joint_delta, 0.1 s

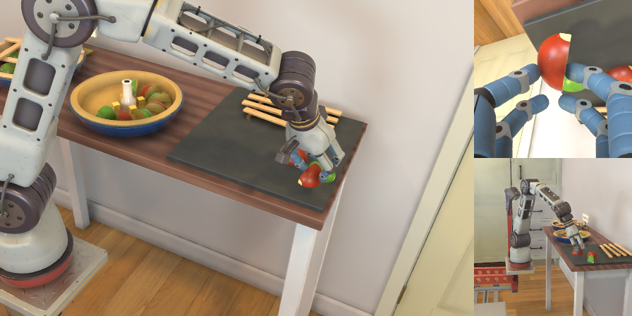R joints 66 16 96 21 47 -149, 628 -533 89, 39 -23 -89, 33 94 -10, 23, tips 18 -19 147, 18 19 146, -18 13 144, -18 -13 145. Torso joints 199. Base. Camera -177 -669 683, 75 30 -60, 42 -91 7

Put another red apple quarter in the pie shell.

R482474534480478555485t500504498i500493498m500500500r500500500 B500500500
